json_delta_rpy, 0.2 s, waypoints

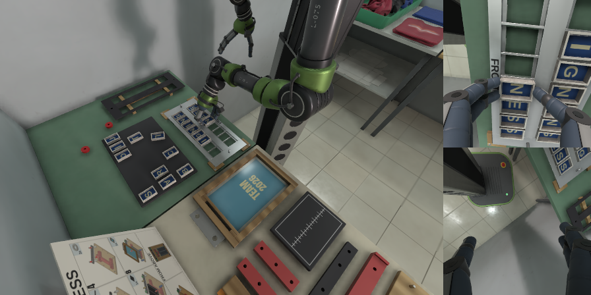R 79 -221 1037, 22 0 -98, 98 0 22, 126, tips 0 -75 146, 12 74 147, -12 74 147. L 250 23 876, 0 -6 -100, 87 50 -3, 49, tips 0 33 145, 12 -33 146, -12 -33 146. Base. Camera 336 647 1534, -14 -57 -81, -98 19 4

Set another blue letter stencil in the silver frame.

{"right": {"position": {"x": 0.2, "y": 0.0, "z": 0.0}, "thumb": {"thumb_x": 0.0, "thumb_y": 0.2, "thumb_z": 0.1}, "index": {"index_x": 0.0, "index_y": -0.2, "index_z": 0.1}, "middle": {"middle_x": 0.0, "middle_y": -0.2, "middle_z": 0.1}}, "left": {"position": {"x": 0.6, "y": -1.7, "z": -2.3}, "rotation": {"roll": 3.0, "pitch": 0.0, "yaw": 0.0}, "grip": 0.27, "thumb": {"thumb_x": 0.0, "thumb_y": -11.8, "thumb_z": -2.2}, "index": {"index_x": 0.0, "index_y": 11.1, "index_z": -2.0}, "middle": {"middle_x": 0.0, "middle_y": 10.7, "middle_z": -1.8}}, "base": {"forward": 0.0, "left": 0.1, "turn_left": 0.0}}
